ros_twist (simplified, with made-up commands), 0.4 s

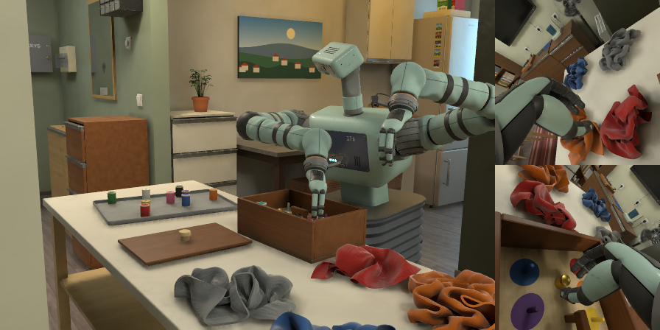R 499 184 89, 0 1 -100, 82 57 0, 27, tips 13 19 105, 18 59 105, 3 59 106. L 520 388 261, 0 0 -100, -96 -28 0, 21, tips 12 -23 104, 18 -56 105, 3 -56 105. Base. Camera 1515 948 442, -69 -70 -17, -71 70 0

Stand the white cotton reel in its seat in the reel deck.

right_twist: {linear: {x: 0.014, y: -0.186, z: 0.094}, angular: {x: 0.00, y: 0.00, z: -0.13}}
right_gripper: {position: 0.041}
right_thumb: {thumb_x: -0.001, thumb_y: -0.018, thumb_z: 0.000}
right_index: {index_x: 0.000, index_y: 0.017, index_z: 0.000}
right_middle: {middle_x: 0.000, middle_y: 0.017, middle_z: 0.000}
left_twist: {linear: {x: 0.000, y: -0.001, z: 0.000}, angular: {x: 0.00, y: 0.00, z: 0.00}}
left_gripper: {position: 0.021}
left_thumb: {thumb_x: 0.000, thumb_y: 0.000, thumb_z: 0.000}
left_index: {index_x: 0.000, index_y: 0.000, index_z: 0.000}
left_middle: {middle_x: 0.000, middle_y: 0.000, middle_z: 0.000}
cmd_vel: {linear: {x: 0.000, y: 0.000}, angular: {z: 0.000}}
